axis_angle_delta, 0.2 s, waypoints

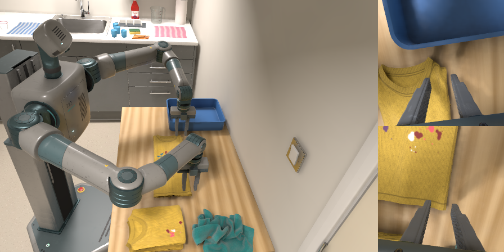R 659 -92 829, 0 0 -100, 96 28 0, 40. L 553 277 829, -1 0 -100, 96 28 -1, 40. Base. Camera 704 -914 1798, -7 79 -61, 98 16 8

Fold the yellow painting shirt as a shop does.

right position: 0.0 -0.1 -1.8
left position: -0.1 -0.1 -1.8; rotation: -0.15 -0.99 0.02 0.2
